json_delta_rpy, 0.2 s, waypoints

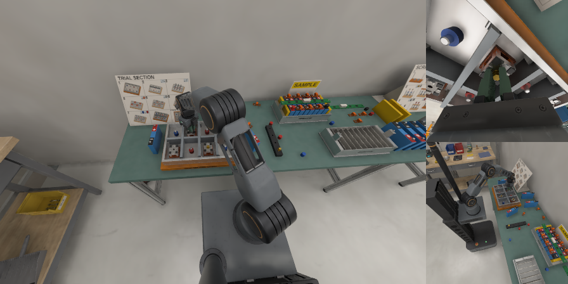R 545 240 94, -2 -1 -100, 75 -67 -1, 12. Base. Head -5 56. Camera 11 161 718, 56 -5 -83, -9 -100 0

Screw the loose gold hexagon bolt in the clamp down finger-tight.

{"arm": {"position": {"x": 1.5, "y": 0.0, "z": 0.9}, "rotation": {"roll": -0.4, "pitch": -0.6, "yaw": -29.0}, "grip": 0.00}, "base": {"forward": 0.1, "left": 0.0, "turn_left": 0.0}, "head": {"pan": -0.1, "tilt": -0.1}}
